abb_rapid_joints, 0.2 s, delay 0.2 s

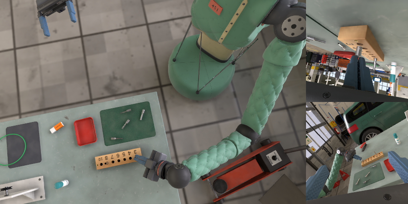R joints 3 66 23 123 -57 47 -14, 635 -430 326, 57 82 -7, 75 -56 -35, 110. L joints 40 22 -22 100 73 -82 -33, 844 66 65, 23 -79 -57, 96 28 0, 2. Torso joints 551. Camera 783 105 1066, -17 -13 -98, -60 80 0
T_ROB_R: MoveAbsJ [2.6,65.6,23.2,122.6,-56.9,47.1,-14.1], vmax, fine, tool0;
T_ROB_R: g_MoveTo 110.0;
T_ROB_L: MoveAbsJ [39.7,21.6,-22.4,100.3,73.2,-81.5,-33.5], vmax, fine, tool0;
T_ROB_L: g_MoveTo 1.9;
Set_torso [551.3];

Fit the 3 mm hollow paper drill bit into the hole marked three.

T_ROB_L: MoveAbsJ [39.4,21.7,-22.4,100.3,73.3,-81.4,-33.7], vmax, fine, tool0;
T_ROB_L: g_MoveTo 0.0;
